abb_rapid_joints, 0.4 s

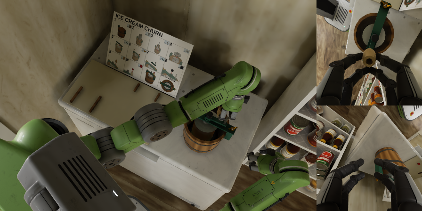R joints 17 -2 69 52 155 137 -21, 580 -242 261, 27 36 -89, -80 60 0, 21, tips 18 -19 147, 18 19 147, -18 19 147, -18 -19 147. L joints -25 50 48 13 123 144 -3, 615 -49 338, -1 0 -100, 87 50 -1, 22, tips 19 19 146, 18 -19 146, -18 -5 146, -18 6 146. Torso joints 835. Base. Camera 97 -167 1370, 32 29 -90, 66 -75 0
T_ROB_R: MoveAbsJ [17.3,-1.9,69.3,51.6,154.8,136.5,-21.3], vmax, fine, tool0;
T_ROB_R: g_MoveTo 21.4;
T_ROB_R: Set_thumb [18.4,-18.7,146.6];
T_ROB_R: Set_index [18.4,18.7,146.6];
T_ROB_R: Set_middle [-18.4,18.8,146.7];
T_ROB_R: Set_ring [-18.4,-18.9,146.8];
T_ROB_L: MoveAbsJ [-24.6,49.5,47.9,13.1,123.1,144.3,-2.6], vmax, fine, tool0;
T_ROB_L: g_MoveTo 22.1;
T_ROB_L: Set_thumb [18.6,18.8,146.2];
T_ROB_L: Set_index [18.4,-19.3,146.5];
T_ROB_L: Set_middle [-18.4,-4.9,145.8];
T_ROB_L: Set_ring [-18.4,5.7,145.8];
Set_torso [834.5];
Set_base [0.0,0.0,0.0];

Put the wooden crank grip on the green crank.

T_ROB_R: MoveAbsJ [17.2,-2.1,69.5,51.7,154.8,136.7,-21.3], vmax, fine, tool0;
T_ROB_R: g_MoveTo 21.5;
T_ROB_R: Set_thumb [18.4,-18.8,146.6];
T_ROB_R: Set_index [18.4,18.8,146.5];
T_ROB_R: Set_middle [-18.4,19.6,146.5];
T_ROB_R: Set_ring [-18.4,-19.2,146.9];
T_ROB_L: MoveAbsJ [-26.3,59.5,32.3,16.4,128.0,138.2,3.6], vmax, fine, tool0;
T_ROB_L: g_MoveTo 7.5;
T_ROB_L: Set_thumb [18.6,5.1,140.5];
T_ROB_L: Set_index [18.4,1.5,138.6];
T_ROB_L: Set_middle [-18.4,12.4,136.5];
T_ROB_L: Set_ring [-18.4,-12.2,136.4];
